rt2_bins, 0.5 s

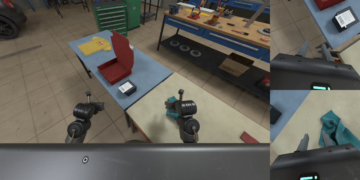R 422 -249 962, 54 0 -84, 1 -100 0, 44. L 421 250 960, 60 0 -80, 0 -100 0, 44. Base. Head 0 55. Camera 119 1 1562, 57 0 -82, 0 -100 0

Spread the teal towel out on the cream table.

0 127 127 128 128 128 126 152 128 127 128 128 128 126 152 121 129 90 128 128
